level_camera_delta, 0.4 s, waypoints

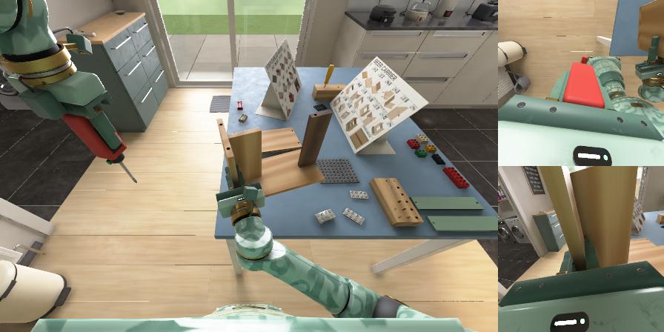R -46 407 323, -27 0 96, 96 -7 27, 15. L -283 242 271, -2 100 1, 97 2 -23, 42. Base. Head 0 50. Camera 630, 0 77 64, 100 0 0

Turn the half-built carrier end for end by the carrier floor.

R500572501498501507485 L500499500500500500490 B500500500
